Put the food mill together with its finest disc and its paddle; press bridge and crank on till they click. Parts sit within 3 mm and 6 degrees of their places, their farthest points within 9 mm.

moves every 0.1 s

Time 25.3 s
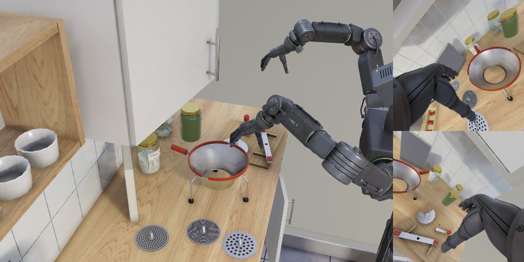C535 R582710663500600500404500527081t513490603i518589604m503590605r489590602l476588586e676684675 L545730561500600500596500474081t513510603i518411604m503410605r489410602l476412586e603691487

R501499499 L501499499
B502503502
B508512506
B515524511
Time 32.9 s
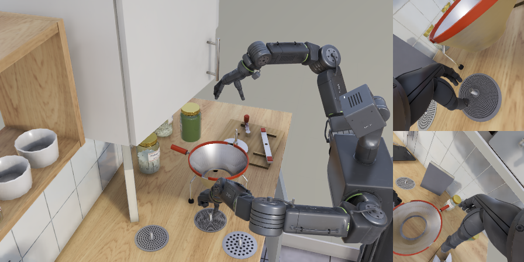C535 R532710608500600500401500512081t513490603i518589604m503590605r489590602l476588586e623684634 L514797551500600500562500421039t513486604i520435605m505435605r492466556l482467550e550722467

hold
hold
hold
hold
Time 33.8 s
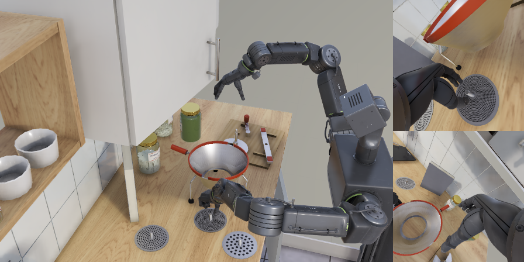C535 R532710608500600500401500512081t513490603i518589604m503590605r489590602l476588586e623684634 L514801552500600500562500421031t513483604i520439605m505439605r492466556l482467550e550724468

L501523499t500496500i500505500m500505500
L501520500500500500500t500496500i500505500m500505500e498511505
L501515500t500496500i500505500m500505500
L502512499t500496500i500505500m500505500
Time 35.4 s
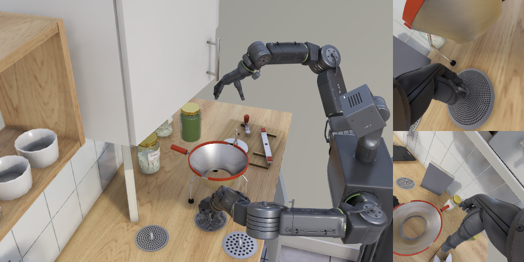C535 R532710608500600500401500512081t513490603i518589604m503590605r489590602l476588586e623684634 L514808552500600500562500422006t513472604i520454606m505453605r492466552l483467547e549729470

L502481499i499503499
L502478499
L502478499
L501480499
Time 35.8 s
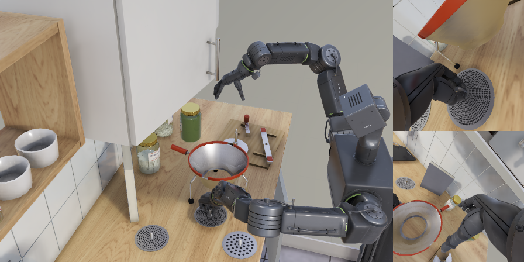C535 R532710608500600500401500512081t513490603i518589604m503590605r489590602l476588586e623684634 L514802552500600500562500422006t513472604i520454606m505453605r492466551l482467546e550725469

hold
L501493499
hold
hold
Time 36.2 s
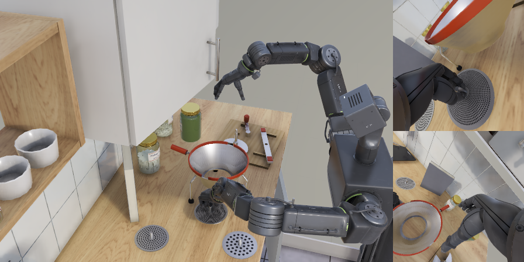C535 R532710608500600500401500512081t513490603i518589604m503590605r489590602l476588586e623684634 L514799552500600500562500422006t513472604i520454606m505453605r492466551l482467546e550723468

hold
L501492494e502493498
L500483489
L499472484
L498462481
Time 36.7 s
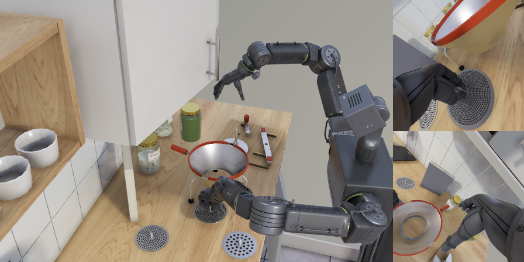C535 R532710608500600500401500512081t513490603i518589604m503590605r489590602l476588586e623685634 L514795550500600500562500422006t513472604i520454606m505453605r492466551l482467546e551720466

L498451481
L499443483e513475480
L500437489500500501500i499504498r500499499l500499499e513473486
L502436497t501494499m500504498e512474494
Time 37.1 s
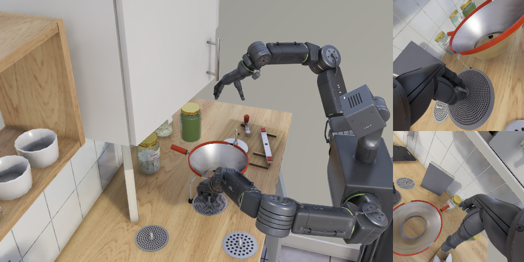C535 R532710608500600500401500512081t513490603i518589604m503590605r489590602l476588586e623685634 L513777544500600500562501422006t513472604i520454606m505453605r492466551l482467546e555712459

L505443516i499504498r500499499e507477510
L508455534500500501500t501493498r500499499l500499499e502481527
L510472550r499499498e498486543
L512486560500500502500
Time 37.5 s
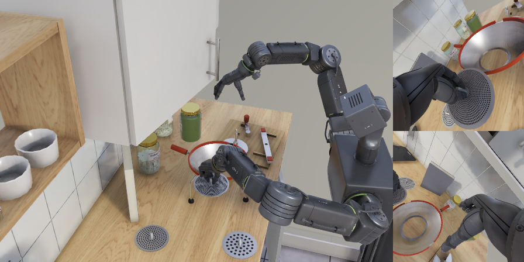C535 R532710608500600500401500512081t513490603i518589604m503590605r489590602l476588586e623684634 L514761553499600500562501422005t513472604i520454605m505453605r492465549l482466544e557705465

L513495565
L513499566
L513500564e501505561
L513500562501500502500e502511559
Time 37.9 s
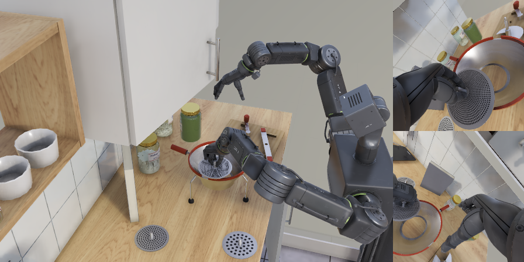C535 R532710608500600500401500512081t513490603i518589604m503590605r489590602l476588586e623684633 L519760574498600500562501422005t513472604i520454605m505453605r491464548l482465544e556705485

L512499556e501519552
L510500549501500502500e499526544
L508503537e499525534
L505506525e499521524
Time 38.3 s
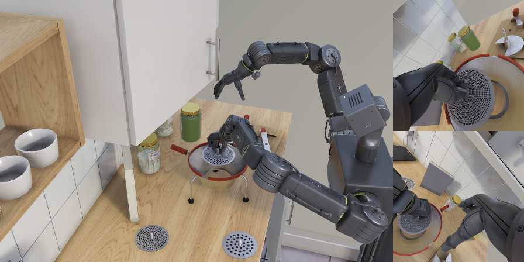C535 R532710608500600500401500512081t513490603i518589604m503590605r489590602l476588586e623684633 L522760590496600500562502422005t513472604i520454605m505453605r491464548l482465544e557711500

L503508512e498517513
L502509504t499496499i499503499m500503499e497514506
L502509500r500500501e496514502
L502510499l500501501e496513501
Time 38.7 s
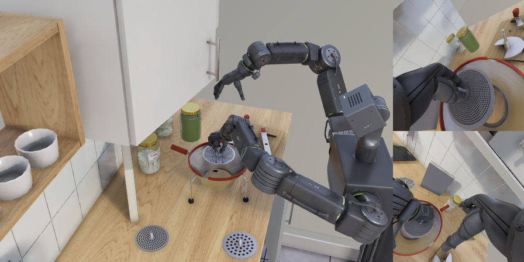C535 R532710608500600500401500512081t513490603i518589604m503590605r489590602l476588586e623684633 L523763595496600500562503422006t513472604i520454605m505453605r491465548l482465544e556716503

Lt500495499e497510501
hold
hold
hold
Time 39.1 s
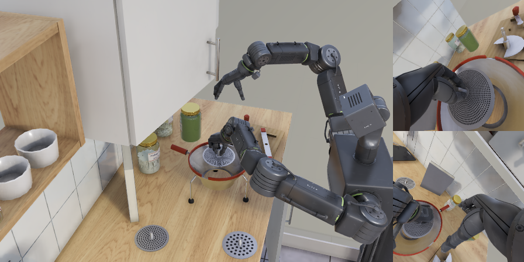C535 R532710608500600500401500512081t513490603i518589604m503590605r489590602l476588586e623684633 L523765596496600501562503422006t513472605i520454605m505453605r491465549l481466545e556718503

hold
hold
L501499498
hold
L501499498
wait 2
L501508498499500500500e498510501
L501517498498500500500e496519502
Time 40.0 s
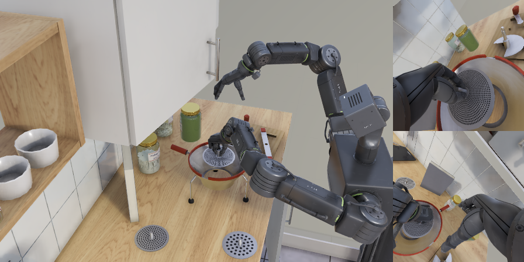C535 R532710608500600500401500512081t513490603i518589604m503590605r489590602l476588586e623684633 L523766595496600500562503422006t513472605i520454605m505453605r491465549l481466545e556718503

L501530498497500500500e494531503
L501539498497500500500e494538503
L501545498497500500500e495544503
L501546498497500500500e497545504
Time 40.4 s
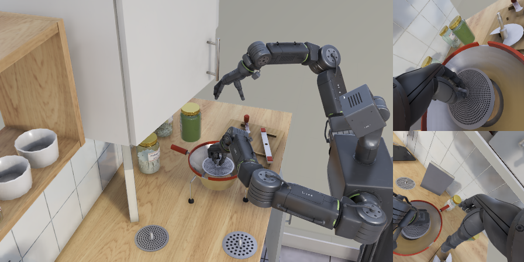C535 R532710608500600500401500512081t513490603i518589604m503590605r489590602l476588586e623684633 L523779595496600496562500422006t513472605i520454605m505453605r491465549l481466545e553729503

L502541498e498539504
L502534498e500533504
L502524498e501527501
L501517498e501520502
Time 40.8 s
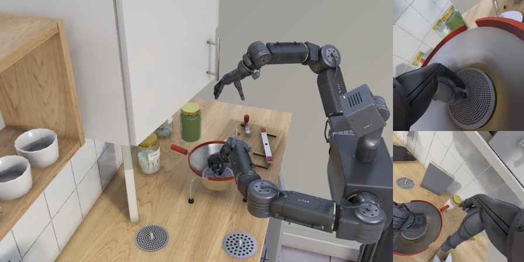C535 R532710608500600500401500512081t513490603i518589604m503590605r489590602l476588586e623684633 L523790595496600495562498422006t513472605i520454605m505453605r491465549l481466545e553741504

L501512499e502515501
L501510499e501508504
Le501505502
hold
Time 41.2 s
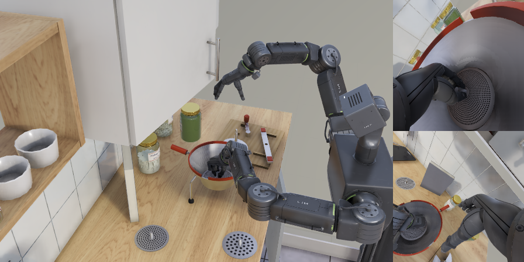C535 R532710608500600500401500512081t513490603i518589604m503590605r489590602l476588586e623684633 L523794595496600495562499422006t513472605i520454605m505453605r491465549l481466545e553744504

hold
Lt501494498i500502499
hold
hold
hold
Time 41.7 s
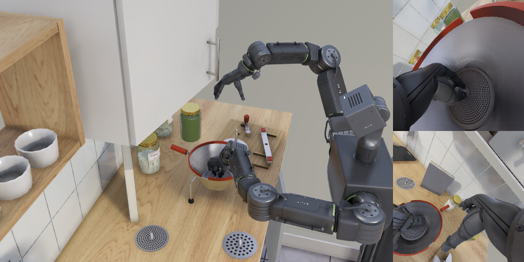C535 R532710608500600500401500512081t513490603i518589604m503590605r489590602l476588586e623684633 L523794595496600495562499422005t513472604i520454605m505453605r491465549l481466545e553745504

Ri501500500r500493501l500499501
Rm501500500r500468497l501483506
Ri502500500m502500500r501447475l505457499
Rr502456458l506448476
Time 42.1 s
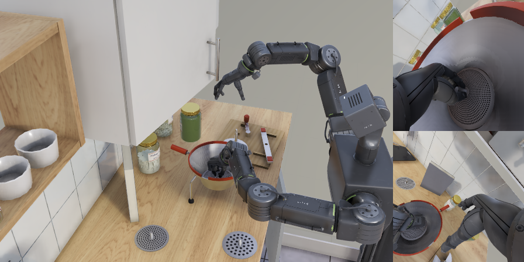C535 R532710608500600500401500512081t513490603i519589604m504590605r490554597l478566592e623684633 L523794595496600495562499422005t513472604i520454605m505453605r491465549l481466545e553745504

Rr501479463l504466460
Rr500498480
Rr500500492l500501485
Rr501500496l500501496
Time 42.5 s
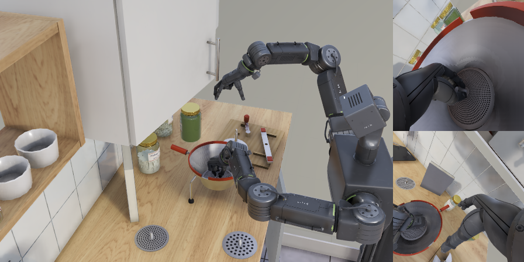C535 R532710608500600500401500512081t513489603i520589604m505590605r491534558l482532552e623684633 L523794595496600495562499422005t513472604i520454605m505453605r491465549l481466545e553745504

R502503502t500505501i500492501m500494500r501500497l500500498 Lt500497499i499501499m500502499
R504510507t500511501i500486501m500489500 L501501498t499500500i500501500m500501500
R506520515t500511501i500487500m500488500r500500499 Lt500501500i500499500m500499500
R507530523t500512500i500489500m500488500 Lt500501500i500498500m500498500
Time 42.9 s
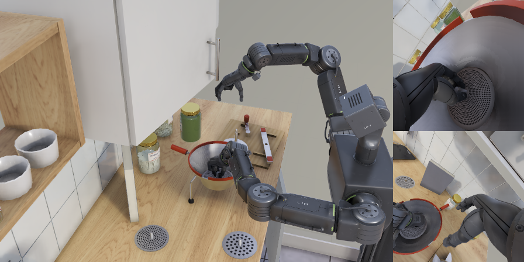C535 R532713610500600500401500512066t513499605i520576605m505579605r492534555l482532550e624686635 L523794595496600495562499422007t513473604i520454605m505453605r491465549l481466545e553745504

R509539531t500512500i500495500m500488500 Lt500502500i500497500m500497500
R510547537t500505500i500495500m500495500 Lt500503500i500497500m500497500
R512551540t500505500i500496500m500495500 L501494499t500508500i500490500m500490500r500500502l500500501
R512554542t500503500i500498500m500498500 L501485498t500513500i500485500m500486500
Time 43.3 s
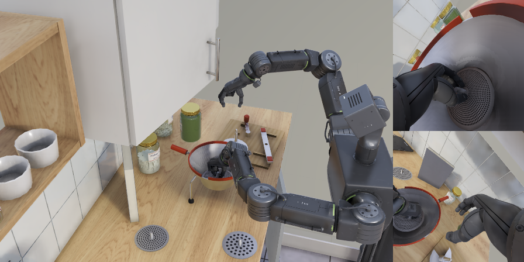C535 R535725620500600500401500512049t513508605i520569605m505570605r492534555l482532550e629697645 L523794595496600495562499422013t513476604i520450605m505449605r491465549l481466545e553745504

R512555542t501514499i500494500m500493499r500500498l501501498 L501473492t500516500i500481500m500482500l500500501
R512555542t500501500i500499500m500499500r500499500l501500500 L500462484t500511500r500500502l501500501
R512555542t500499500r500500501 L499454474i500493500l501500501
R512554542r500500501l500500501 L498449463501500499500l500500501
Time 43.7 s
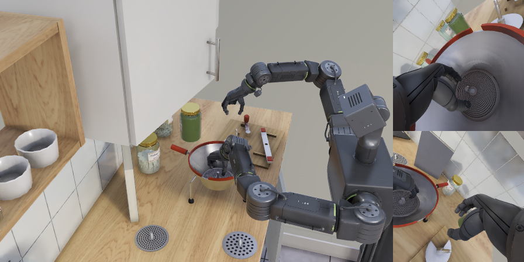C535 R539746637500600499401500512040t513514604i520566605m505566605r492533555l483532550e635713653 L522783591496600495562499422049t513492605i520430605m505430605r491465552l482466547e552740500

R512554542 L497446456r500500502l500500501e492473460
R512554541 L497445452501500499500l500500501e494473458
R512551538 L496447448501500499500l500500501e498467453
R511546534 L496452444r500501501l500500501e501469451
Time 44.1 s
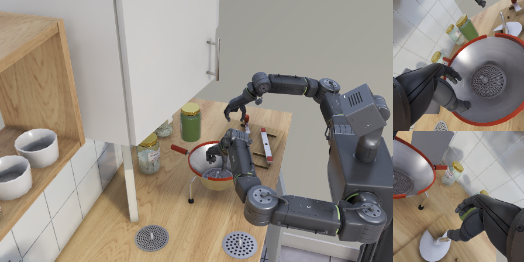C535 R543762649500600499401500512042t513512605i520567605m505567605r492534556l482533550e639737658 L521768579496600497562500422050t513492604i520430605m505429605r491465554l482466548e549731485

R509538528 L495462438501500498500e504476445
R507529520 L495474432l501500501e506488441
R505521511 L495486428501500498500r500501501e509498438
R504516505 L495493426
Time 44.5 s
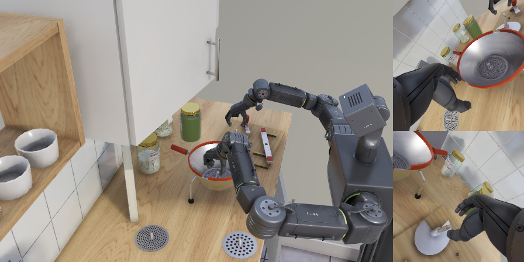C535 R545776659500600499401500512042t513512605i520567605m505567605r492534556l482533550e640753656 L518756556497600498562500422050t513492605i520430605m505429605r491466555l482467549e550725465

R503510501 L494498426501500498500
R502506500 L494499427l500501501
L495500433
L496500440501500499500
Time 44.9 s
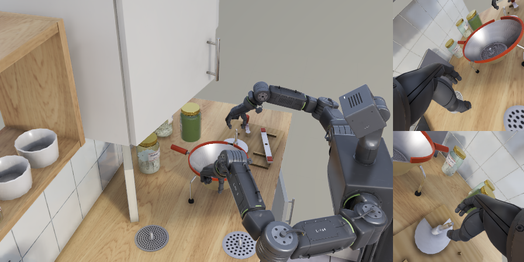C535 R546779659500600500401500512042t513512605i520567605m505567605r492534556l482533550e641755656 L515755533499600499562500422050t513492605i520430605m505429605r491466556l482467550e555728445

L497500451e518505466
L498500462
L499500475
L500500486
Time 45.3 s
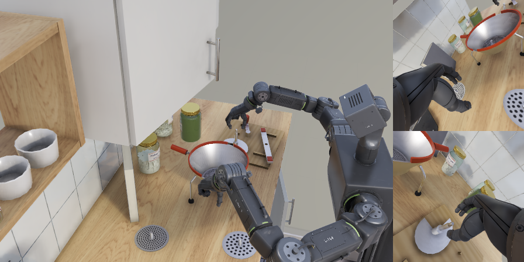C535 R546778659500600500401500512042t513512605i520567605m505567605r492534556l482533550e641755656 L514755519499600500562501422050t513492605i520430605m505429605r491466556l482467550e560730435

hold
hold
hold
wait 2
R503498498
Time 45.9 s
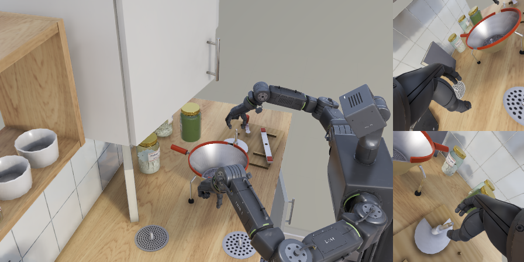C535 R546779659500600500401500512042t513512605i520567605m505567605r492534556l482533550e641755656 L513755518499600500562500422050t513492605i520430605m505429605r491466556l482467550e561730434

R503498498
R503498498
hold
hold
R502506499t500502500i500499500m500499500
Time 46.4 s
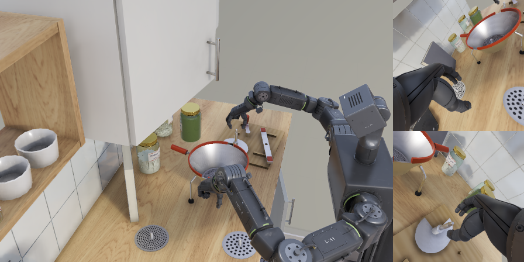C535 R546778659500600500401500512042t513512605i520567605m505567605r492534556l482533550e641755656 L513755518499600500562500422050t513492605i520430605m505429605r491466556l482467550e561730434

R502513499t500505500i500495500m500495500
R502521500t500505500e503508498
R502525500t500505500i500495500m500495500e504508498
R502524500t500504500i500495500m500495500
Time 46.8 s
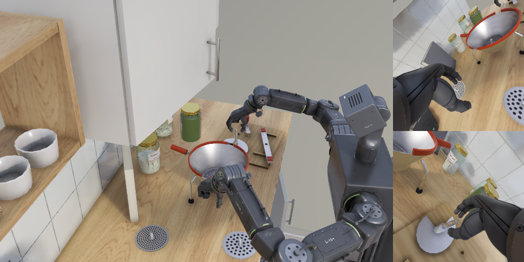C535 R546783659500600500401500512033t513517605i520562605m505563605r492534556l482533550e642758655 L513755518499600500562500422050t513492605i520430605m505429605r491466556l482467550e561730434

R502521499t500504500i500495500m500495500
R501516499t500504500i500495500m500495500
R501512499t499504500i500495500m500495500
Rt499504500i500495500m500495500
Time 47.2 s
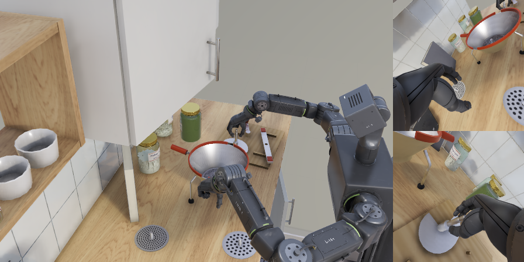C535 R546790660500600500401500512021t513522605i520555605m505556605r492534556l482533550e643760655 L513755518499600500562500422050t513492605i520430605m505429605r491466556l482467550e561730434

R502503499t500504500i500495500m500495500
Rt500505500i500495500m500495500
Rt500505500i500494500m500495500
Rt500505500i500494500m500494500
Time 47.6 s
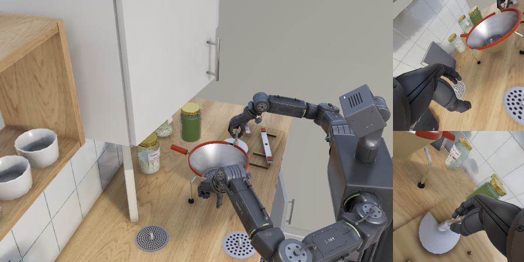C535 R546791660500600500401500512009t513527605i520549606m505549606r492534556l482533550e643761654 L513755518499600500562500422050t513492605i520430605m505429605r491466556l482467550e561730434

Rt500505500i500494500m500494500
Rt500502499i500497499m500498499
Rt501508497i499497498m500497497r500500499l500500499
Rt501512496i499497498m500496497r500500497l500500498
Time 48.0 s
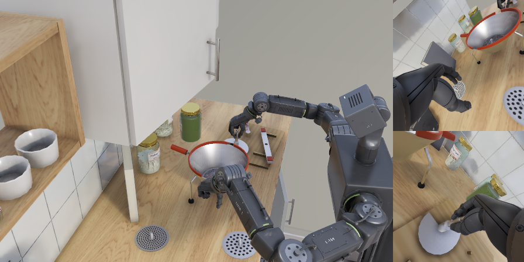C535 R546791660500600500401500512007t512527605i520545606m505547606r492534555l482533550e643761654 L513755518499600500562500422050t513492605i520430605m505429605r491466556l482467550e561730434

Rl501500498
R501495498t501508498r500500497l501500498
R501492498t500506498i499497499m500496498l501500498
R501487498r500500498l500500498
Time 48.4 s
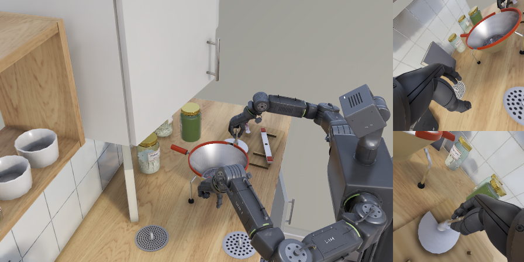C535 R546791660500600500401500512005t513529605i520546605m506548605r492534552l483533547e643761654 L513755518499600500562500422050t513492605i520430605m505429605r491466556l482467550e561730434

R502484499r500500498
R502480499r500501498l500501499
R502476499
R501477499t501508498l500501499
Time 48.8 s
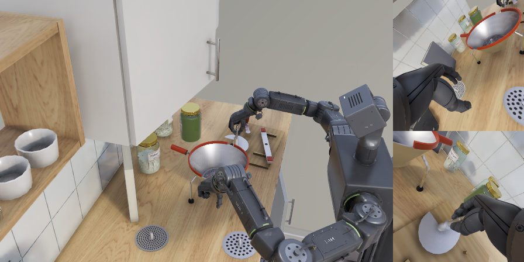C535 R546785660500600500401500512006t513528604i520546605m506548605r492534550l482534545e642758655 L513755518499600500562500422050t513492605i520430605m505429605r491466556l482467550e561730434

R501480499t501509497i499496499r499501499l500501499
Rt501510497m499495498r499501498l500501498
R502493499
Ri499496498
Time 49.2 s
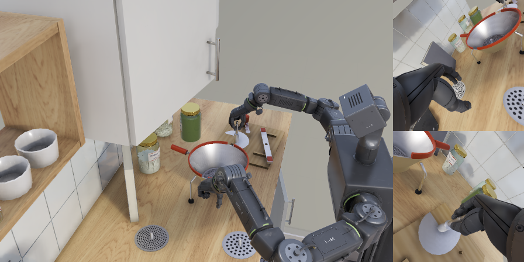C535 R546780660500600500401500512005t513529604i520546606m505548605r491535548l482535544e641756656 L513755518499600500562500422050t513492605i520430605m505429605r491466556l482467550e561730434

R502498498r500501499l500500499
hold
hold
R500491494e499486503
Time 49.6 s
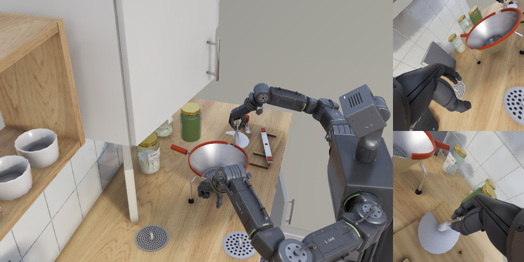C535 R546780660500600500401500512005t513529604i520546605m505548605r491536547l482535543e641756656 L513755518499600500562500422050t513492605i520430605m505429605r491466556l482467550e561730434

R498482490e498474505
R496471483e496463506
R495463478e492456505
R493454472e491443504
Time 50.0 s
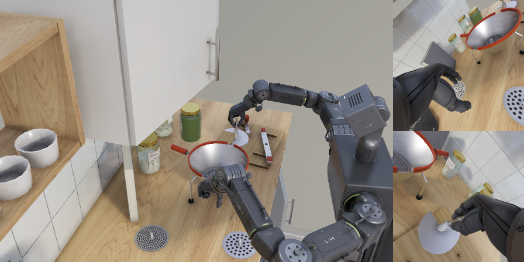C535 R544773656500600500401500512005t513529604i520546605m505548605r491536547l482535543e640747657 L513755518499600500562500422050t513492605i520430605m505429605r491466556l482467550e561730434

R492447469e491434500
R491444466e489429495
R490442464500500501500t500509498e487430490
R489444460
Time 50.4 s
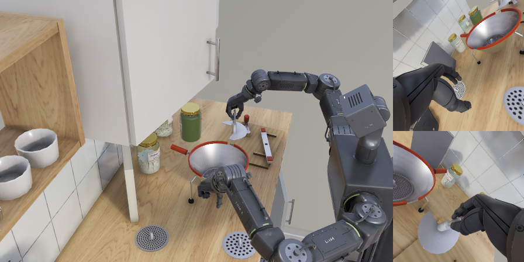C535 R541755646500600501401500512005t513529604i520546605m505548605r491536547l482535543e637725657 L513755518499600500562500422050t513492605i520430605m505429605r491466556l482467550e561730434

R488449456
R486462449
R483475442
R481488437
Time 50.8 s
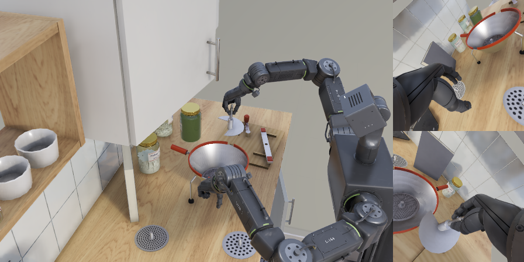C535 R535742630500600501401500512005t513530605i520546605m505548606r491536547l482535543e631706650 L513755518499600500562500422050t513492605i520430605m505429605r491466556l482467550e561730434

R480497435
R481503435
R482506437500500501500
R484507442
